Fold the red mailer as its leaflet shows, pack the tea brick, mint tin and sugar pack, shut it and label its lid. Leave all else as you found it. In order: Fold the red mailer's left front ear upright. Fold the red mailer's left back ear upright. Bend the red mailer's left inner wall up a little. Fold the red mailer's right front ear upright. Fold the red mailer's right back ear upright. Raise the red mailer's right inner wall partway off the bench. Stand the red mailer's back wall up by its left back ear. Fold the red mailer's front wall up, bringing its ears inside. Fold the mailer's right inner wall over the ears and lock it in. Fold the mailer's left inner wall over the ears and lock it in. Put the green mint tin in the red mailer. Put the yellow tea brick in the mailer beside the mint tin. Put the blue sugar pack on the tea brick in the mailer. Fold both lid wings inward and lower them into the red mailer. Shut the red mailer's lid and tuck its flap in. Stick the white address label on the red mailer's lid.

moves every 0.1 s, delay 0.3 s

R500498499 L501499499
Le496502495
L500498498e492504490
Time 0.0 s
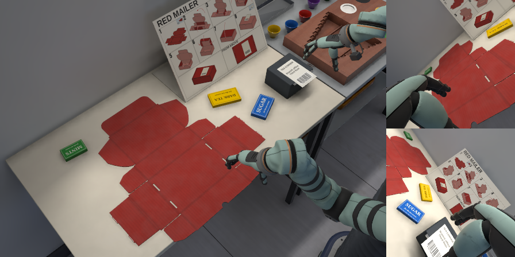C552 R594724483500600500416500554081t513490603i518589604m503590605e681682504 L534737393500600500584500446080t513510603i518411604m503410605e595751377

R501499498 L500498498e489506487
Le491505489
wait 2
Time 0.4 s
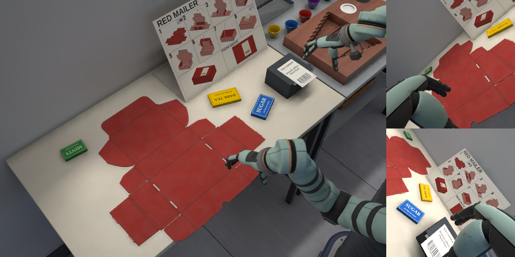C552 R594724483500600500416500554081t513490603i518589604m503590605e681682504 L534737393500600500584500446080t513510603i518411604m503410605e594752376

hold
B501503499
B504509497
B507518494
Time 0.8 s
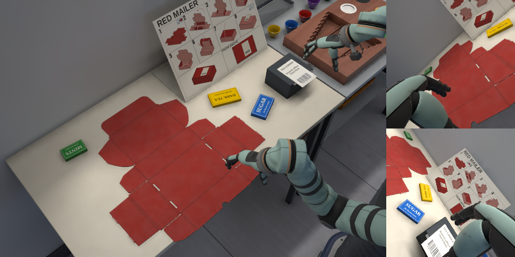C552 R594724483500600500416500554081t513490603i518589604m503590605e681682504 L534737393500600500584500446080t513510603i518411604m503410605e592753373

B511527491
B515535488
B518543485
B520549483
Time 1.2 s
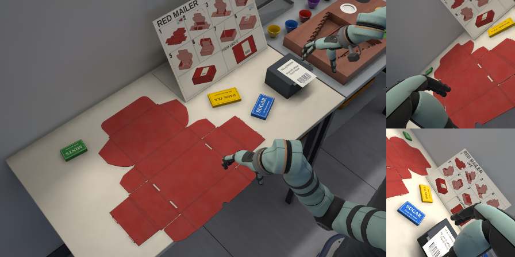C552 R591724481500600499416500555081t513490603i518589604m503590605e678682502 L530737392500600499584500445080t513510603i518411604m503410605e589753371

B523554481
B525558480
B525560479
B525561479
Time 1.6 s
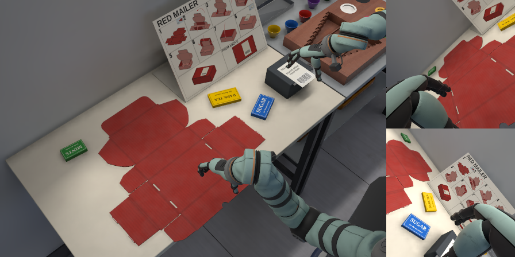C552 R578724472500600500419500559081t513490603i518589604m503590605e667682490 L513737386500600500581500441080t513510603i518411604m503410605e573753364

B526561479
B526560480
B524557481
B522553482
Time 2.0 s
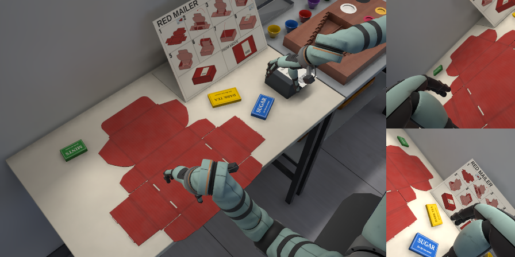C552 R561724462500600500423500564081t513490603i518589604m503590605e652682474 L490738380500600500577500436080t513510603i518411604m503410605e549753354

B520547483
B517540486
B513533489
B510525491
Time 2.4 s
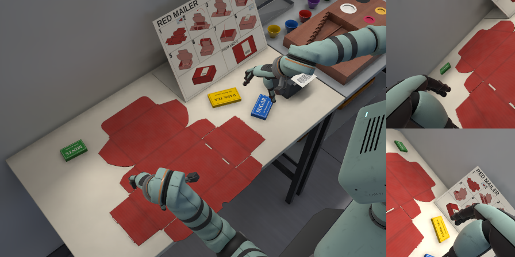C552 R543724453500600500427500568081t513490603i518589604m503590605e635682460 L468738376500600500573500432080t513510603i518411604m503410605e525753346

B507517494
B503508498
hold
hold
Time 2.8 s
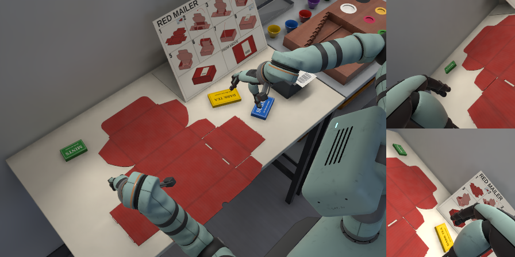C552 R534724449500600500429500571081t513490603i518589604m503590605e625682451 L457738374500600500571500429080t513510603i518411604m503410605e511753343

hold
hold
hold
hold
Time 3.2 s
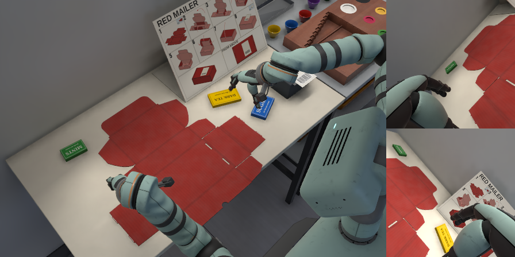C552 R534724449500600500429500571081t513490603i518589604m503590605e624682450 L457737374500600500571500429080t513510603i518411604m503410605e509753342

hold
hold
hold
R500499498499500500500
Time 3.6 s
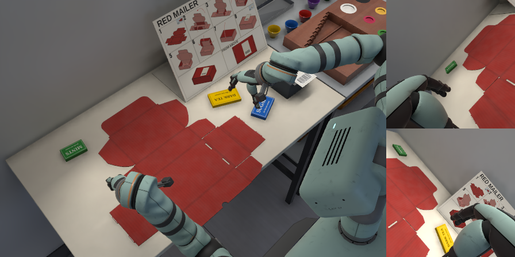C552 R534724449500600500429500571081t513490603i518589604m503590605e624682451 L456738374500600500571500429080t513510603i518411604m503410605e509753342

R500502496497501500500
R500505492493501501500
R500508488488502502500
R501511484484504503500e503508501
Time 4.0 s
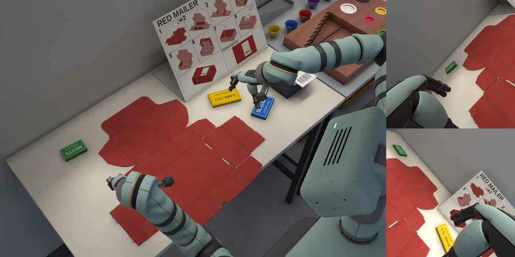C552 R534724448500600498429501571081t513490603i518589604m503590605e624682451 L457737374500600500571500429080t513510603i518411604m503410605e509753342

R501513480480505503500e504509501
R500513476475506503500e504510501
R499512473470509504500e506513501
R499509471466512505500e508514500
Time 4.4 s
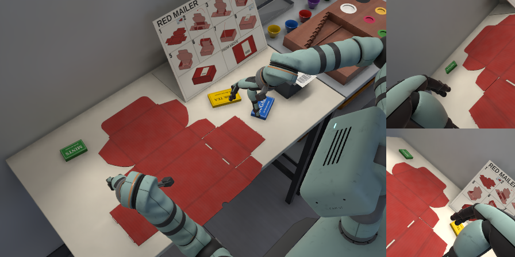C552 R534729442497598478432514572081t513490603i518589604m503590605e625685451 L456737374500600500571500429080t513510603i518411604m503410605e509753342

R498504471463515505500e510516500
R496498473459518504500e509515499
R493492476455521504500e510518499
R489484482452524504500e510517498
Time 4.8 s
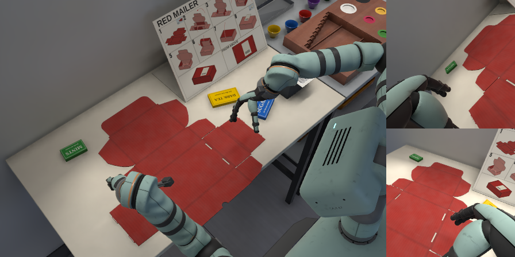C552 R534734429485576437442545568081t513490603i518589604m503590605e628690451 L456737374500600500571500429080t513510603i518411604m503410605e509753342

R485477490450527504500e509519498
R479468498448528504500e505517499
R474462506445528505500e499519500
R469455514444528505500e494519501
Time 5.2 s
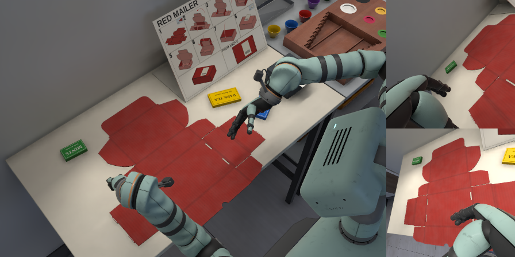C552 R529727419456520413458582540081t513490603i518589604m503590605e632696450 L456737374500600500571500429080t513510603i518411604m503410605e509753342

R467453520443526505500e487519502
R467456525441524504500e481520503
R468463527439522501500e476520503
R470476526439519497500
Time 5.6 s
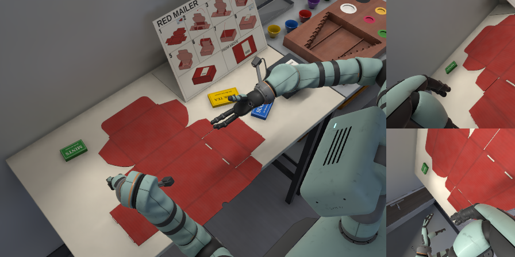C552 R515708425425456451459589481081t513490603i518589604m503590605e633703450 L457737374500600500571500429080t513510603i518411604m503410605e509753342

R472490522439516493500
R475503514440513489500e470517500
R478515503442510485500e470516498
R481524490445507482500e470514497
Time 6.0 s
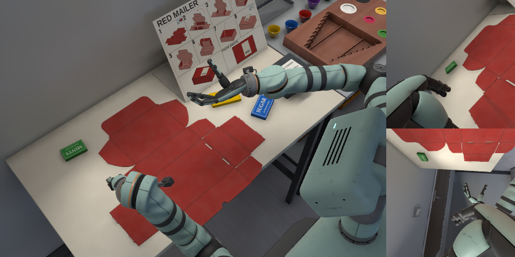C552 R501695440419448526447547429081t513490603i518589604m503590605e623711451 L456737374500600500571500429080t513510603i518411604m503410605e509753342

R486528478449504479500e471512496
R491531469453501477500e473510496
R498531465458499475500e476508495
R505530466463499474500e480509494
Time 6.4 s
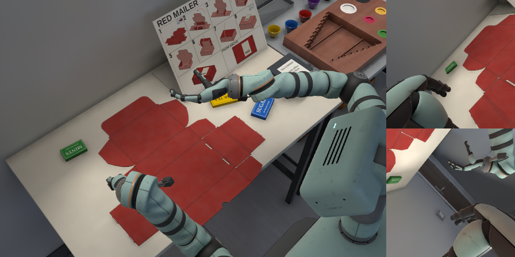C552 R492706441419511558441493420081t513490603i518589604m503590605e611717450 L456737374500600500571500429080t513510603i518411604m503410605e509753342

R512530471468498473500e485509494
R518531480474498473500e491511495
R523531489478499475500e497512495
R526530498482499477500e502513495
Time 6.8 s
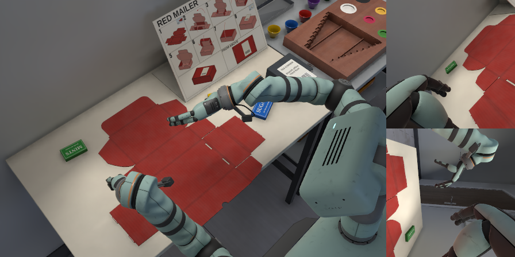C552 R493722426436570533433472431081t513490603i518589604m503590605e601722448 L456737374500600500571500429080t513510603i518411604m503410605e509753342

R527528504485499479500e505512496
R526525506488499482500e506511496
R523520506491499486500e506509497
R519515504493499489500e505507498
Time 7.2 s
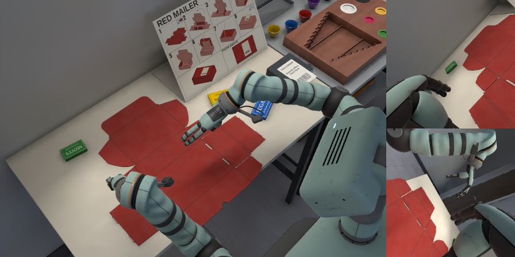C552 R504737422467594506425478438081t513490603i518589604m503590605e600728446 L456737374500600500571500429080t513510603i518411604m503410605e509753342

R513509503495499493500e503505498
R507504501498499496500e501502499
R503500499e499500500
hold
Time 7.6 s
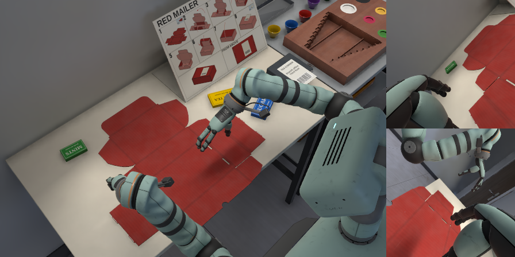C552 R514746425487599493422485439081t513490603i518589604m503590605e604732444 L456738374500600500571500429080t513510603i518411604m503410605e509753342

R500498499
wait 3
R500497498
hold
hold
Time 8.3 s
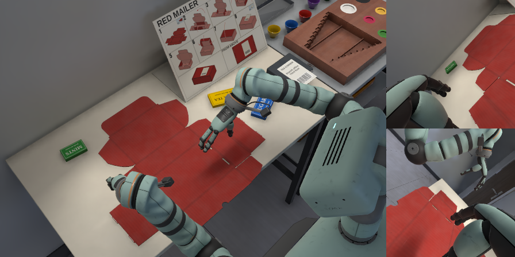C552 R515747425489599492422486439081t513490603i518589604m503590605e604733444 L456737374500600500571500429080t513510603i518411604m503410605e509753342

R501498498
hold
hold
Lm500501500
Li499500500m500513500
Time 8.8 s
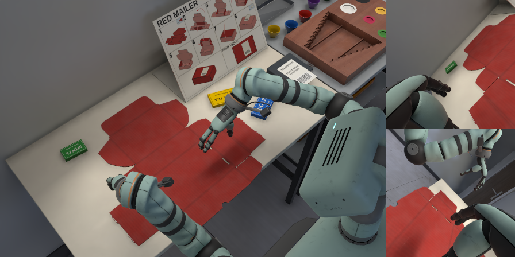C552 R515746425489599492422486439081t513490603i518589604m503590605e604732444 L456737374500600500571500429080t513510603i518411604m503410605e509753342

Li497500500m500540488
Li496500500m501547471
Li496500500m502537460
Lm502517468
hold
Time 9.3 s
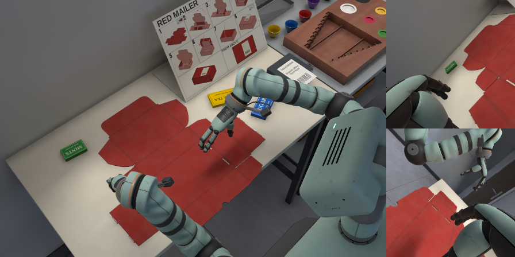C552 R515746425489599492422486439081t513490603i518589604m503590605e604732444 L456737374500600500571500429079t513510603i517411604m503426604e509753342

hold
Lm500501498
Rm500499500 Lm500500499
Ri498500500m500487500
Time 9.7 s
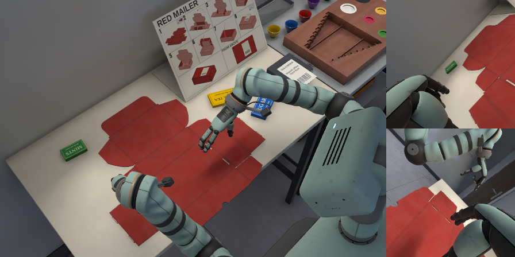C552 R515746425489599492422486439081t513490603i518589604m503590605e604732444 L456737374500600500571500429060t513511603i513412604m505463565e509753342

Ri497500500m500460488
Ri496500500m501453471
Ri497500500m502463460
Ri498500500m502483468
hold
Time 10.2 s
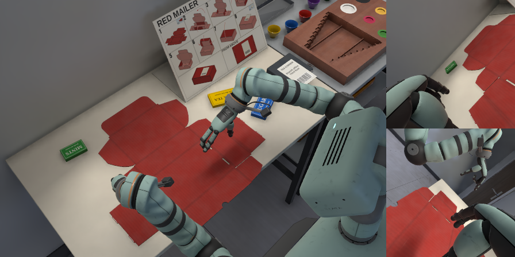C552 R515746425489599492422486439080t513490603i516589604m503574604e604732444 L456737374500600500571500429060t513511603i513412604m505463563e509753342

hold
Rm500499498
L500498499500501501500
L499495502501504503500
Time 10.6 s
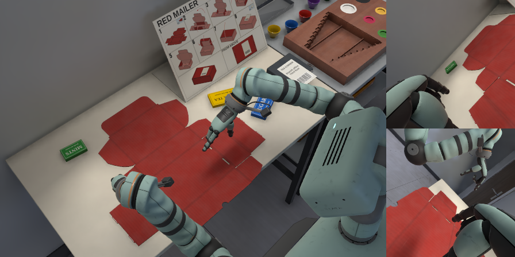C552 R515746425489599492422486439061t513489603i513589604m505537565e604732444 L456737374500600500571500429060t513511603i513412604m505463563e509753342

L497490507503511506500
L498486513505519510500e473504481
L501484517505527514500e463504470
L507486518504534515500e456502462
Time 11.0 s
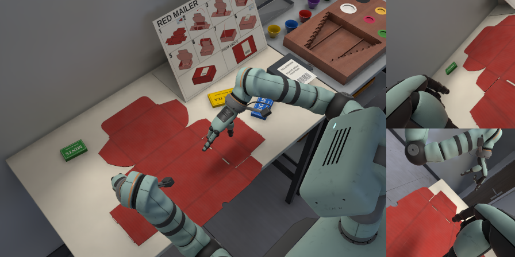C552 R515746425489599492422486439061t513489603i513589604m505536563e604732444 L456737375498600500569502427060t513511603i513412604m505463563e508753341

L516492515503539514500e453499454
L524503510501543512500e453494447
L530514502498544508500e456488443
L533523492496541502500e461482442
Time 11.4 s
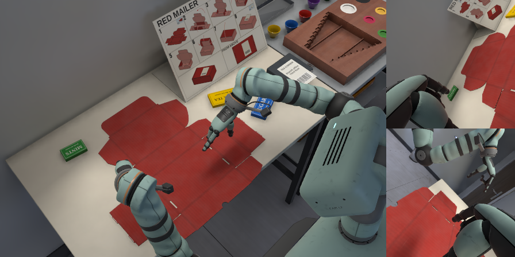C552 R515746425489599492422486439061t513489603i513589604m505536563e604732444 L456731383480598510534516407060t513511603i513412604m505463563e494754330

L532528482495536495500e467478442
L527528476495530490500e473474446
L521525473495522488500e480473452
L515520474496514487500e486474460
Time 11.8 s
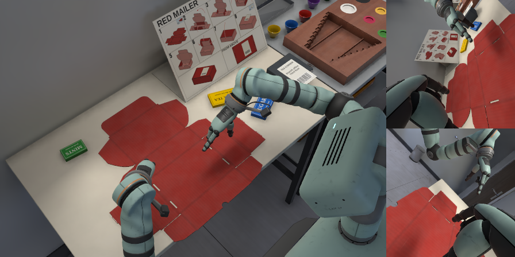C552 R515746424489599492422486439061t513489603i513589604m505536563e604732444 L468737385477595520471513405060t513511603i513412604m505463563e475750305

L510514479497508489500e490478470
L506509485498505492500e494485481
L503503492499502495500e497492492
L501500497
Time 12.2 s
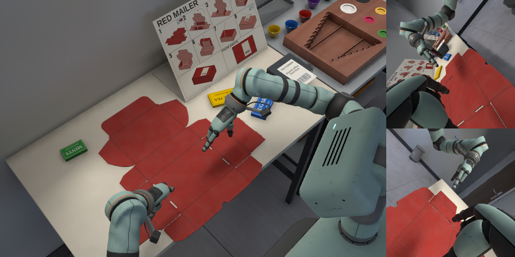C552 R515746424489599492422486439061t513489603i513589604m505536563e604732444 L478748375499598518443514419060t513511603i513412604m505463563e466738283

hold
hold
hold
hold
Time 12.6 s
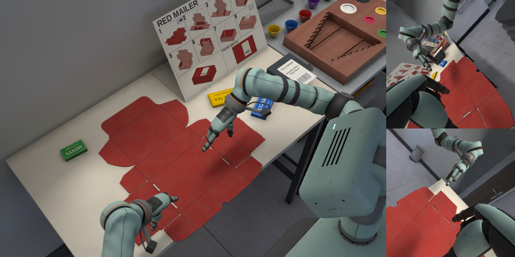C552 R515746424489599492422486439061t513489603i513589604m505536563e604732444 L480751370508598516441518421060t513511603i513412604m505463563e465734277

L502498499
L502497499
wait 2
R491508499502498498500t500501500i500498500 L504510498500501500500t500499501i500502501
R482518498504496495500t500504501i500496501 L506524496t500493501i500507500
R476527498505495494500t500513503i500488503m500500498 L505535495500501500500t500490499i500512494
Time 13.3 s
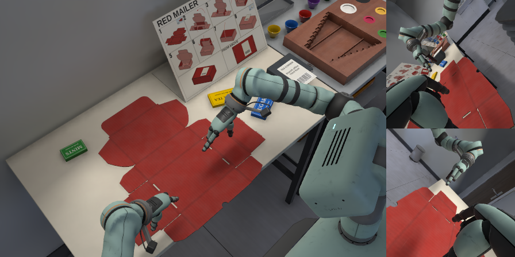C552 R515746424489599492422486439061t513489603i513589604m505536563e604732444 L480751370508598516441518421060t513511603i513412604m505463563e465734277

R474534498505495494500t500501500i500501500m500501500 L505540496t500488494i500513489
R482540498504496496500 L504537497500501501500i500511487
R492542498503498498500t500494499m500500501 L503528498i500509491
R498532499 L502514499t497501492i500503496
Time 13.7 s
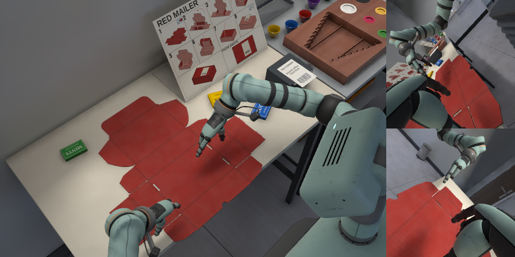C552 R508754424496600496425494434054t513493604i513584605m505536562e595733442 L482761369508598516440518422052t513506604i513421605m505463563e468739275

R501520500 Li500503499
R501515500 Lt499499488
R500512500 Lt499495492
R501508500 L501498500t500496495
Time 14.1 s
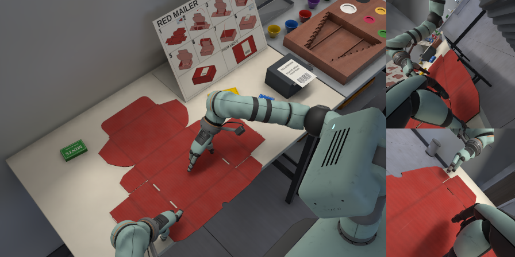C552 R503771423500600500428500431058t513491604i513587605m505537563e589739437 L483773368508598516439517423033t513494605i513433592m505463563e472745274

Lt500497497
Rt500502501 Lt500501500i500501500
Lt500497500i501505499m500500499
Rt500503501 L500499501i500499500m500501500
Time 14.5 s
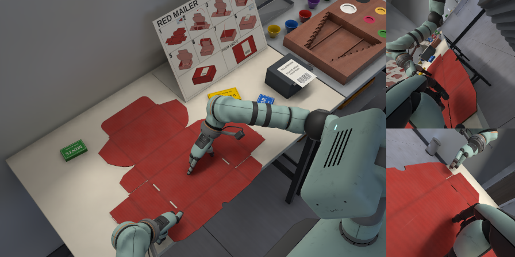C552 R503774423499600500427499431060t513490603i513587604m505537563e590740436 L483773368507598516439517423029t513490592i513434592m505463563e473746274

Rt500507502i500494502m500500499 Lt501497499i500499500m500501500
Rt500513503i500488503m500500497 L500499501m500500501
Rt500515503i500485503 L499499502
Rt500512503i500489503m500500497 Lm500499500
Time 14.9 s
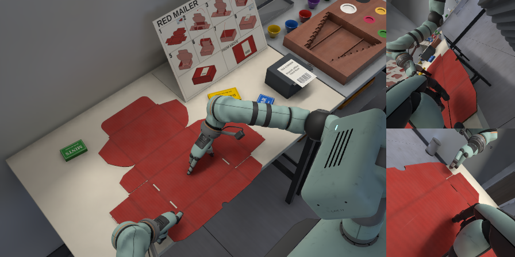C552 R503775423499600500427499431060t513490603i513588604m505537563e589741436 L483774368508598516439517423025t513488591i514437591m505463562e473746274

Rt500509502i500493502m500500497
Rt500507502i500495502
Rt500505501i500497501m500500497
Rt500504501i500498501m500500499 L501500500
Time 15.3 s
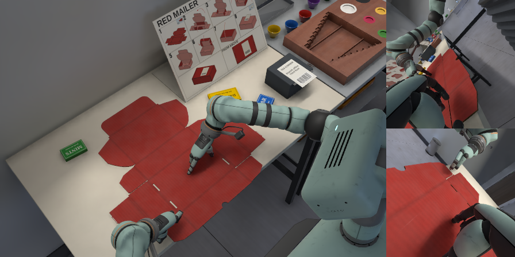C552 R503774423499600500427499431058t513491604i513586605m505537559e589740436 L483774369508598516439517423025t514487590i513435591m505463563e473746275

Rt500503501i500499500 L501504500e504505501
Rm500500502 L500506500500500499500e505507501
R502508501 L500506501
Rt500503501m500500503 L502505502
Ri501500500 L504502504
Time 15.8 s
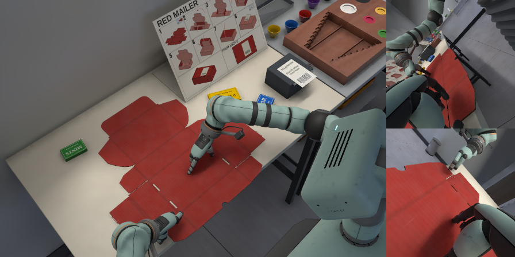C552 R503774423499600500427499431059t513490603i513586605m505537557e589740436 L483775368508598516439517423025t514487590i513435591m505463562e474747275

Rm500500502 L505500505
L504500504
L503500503
hold
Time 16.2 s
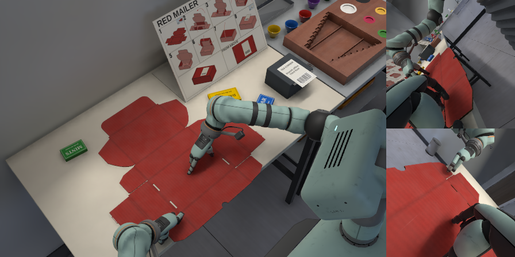C552 R503775423499600500427499431059t512489603i512586605m505537560e590741436 L484777369508598516439518423025t513487590i513435591m505463562e475748275

Ri500501500 L501498501
Rm500500501 L501496501
L501494502
Rt500504501i500498500 L502493502t500499500
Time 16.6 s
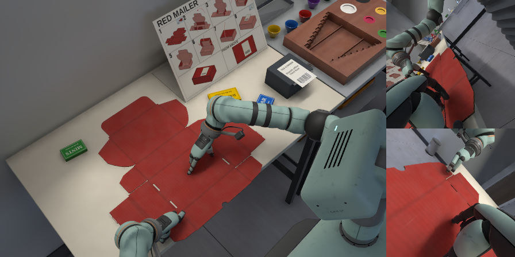C552 R503775423499600500427499431059t512489603i513586605m505537560e590741436 L484777370508598516439517423026t513487590i513435591m505463562e475749276

Rt500507502i500495502m500500499 L502492502t499499500
Rt500510502i500492502m500500497 L503490502
Rt500508502i500494502 L504488504
Rt501506502i501495502m500500497 L505486505
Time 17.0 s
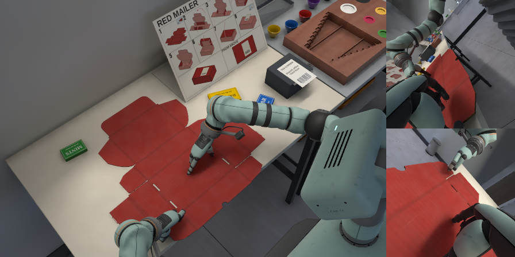C552 R503774423499600500427499431060t512490603i512587604m505537561e590741436 L484775370508598516439518423026t514488591i513435591m505463562e474748276

Rt501505502i501497501 L506484506t500498499
Ri501498501 L508484508
Rt501504501m500500501 L510485510t500497498
Ri501499500 L511486511
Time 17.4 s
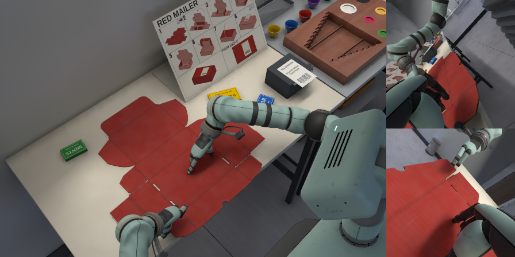C552 R503774423499600500427499431059t511490603i512586605m505537558e590741436 L486769371508598516439518423027t513488591i513435591m505463562e472746278

Rt502504501m500500502 L513488513
Ri501499500 L515491514
L517496516
Rt502504502i501499501m500500501 L518502517e505509520
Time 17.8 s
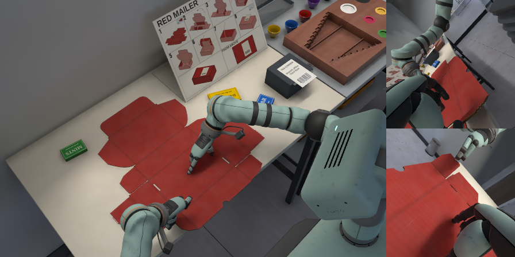C552 R503774423499600500427499431060t511489603i512586605m505537558e590741436 L490763375508598516439517423025t514487590i513435591m505463562e469743282

L518507517e508512519
Rm500500501 L517512517t501503502e509512516
Rt502503501i501499500m500500501 L515516516e511513514
L514515514t501507502e511514512
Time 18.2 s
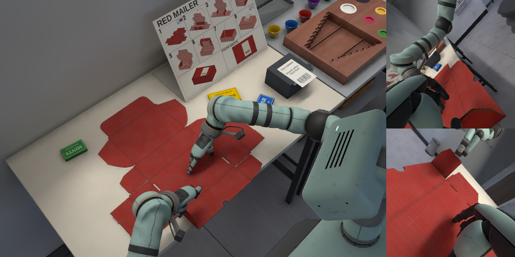C552 R503774423499600500427499431060t510489603i512587604m505537560e590741436 L497760381508598516439517423021t512483588i513435591m505463562e468743289

Rt502503501 L514512512t501504501e510511512
L513513511e511511510
L511516510
L509518508
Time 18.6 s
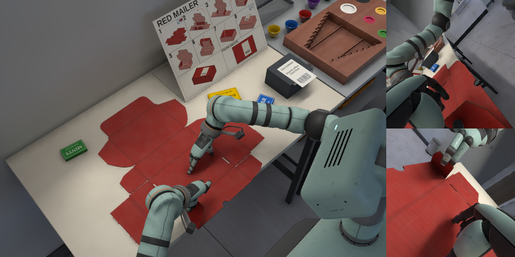C552 R503775423499600500427499431060t511489603i512586605m505537561e590741436 L503766388508598515439517423025t514487590i513435591m505463562e472748296

L506515505
L502507502
R501508500500500499500 L499499499t500499500
L498494498
